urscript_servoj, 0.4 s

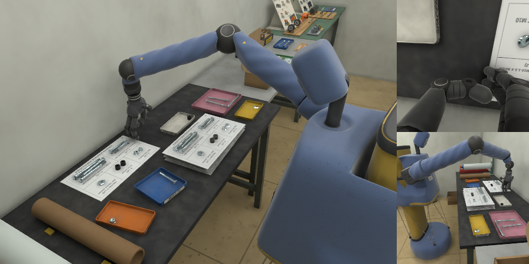R joints 115 5 -123 69 -74 29 50, 926 -10 27, 2 -9 -100, -18 98 -10, 4, tips 0 30 120, 15 56 178, -15 56 178. Torso joints 457. Base. Camera -156 815 881, 55 -63 -55, -77 -64 -2
servoj([1.9993, 0.0934, -2.1551, 1.2130, -1.2927, 0.5131, 0.8791])
rq_move(249)
set_thumb([0.000, 0.030, 0.120])
set_index([0.015, 0.056, 0.178])
set_middle([-0.015, 0.056, 0.178])
set_torso([0.457])
set_base([0.000, 0.000, 0.0000])

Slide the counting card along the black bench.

servoj([1.9861, 0.0285, -2.1297, 1.1794, -1.3114, 0.5143, 0.9106])
rq_move(230)
set_thumb([0.000, 0.031, 0.122])
set_index([0.015, 0.066, 0.178])
set_middle([-0.015, 0.069, 0.177])
set_base([0.000, 0.000, 0.0002])
